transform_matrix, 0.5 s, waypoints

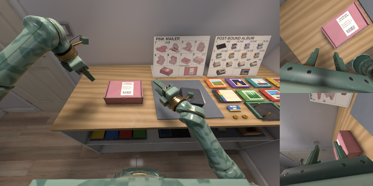R 491 -87 1023, 87 49 -10, 2 -24 -97, 48. L 524 251 1063, 25 -13 -96, -74 -67 -10, 48. Base. Head 0 49. Camera 151 0 1354, 66 0 -75, 0 -100 0
right matrix: 0.501 0.022 0.865 0.491 -0.837 -0.244 0.491 -0.087 0.222 -0.970 -0.103 1.023; gripper: 0.048
left matrix: 0.628 -0.738 0.247 0.524 -0.732 -0.668 -0.135 0.251 0.264 -0.096 -0.960 1.063; gripper: 0.048
base: 0.000 0.000 0.000
head: -0.002 0.849

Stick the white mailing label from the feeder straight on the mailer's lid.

done
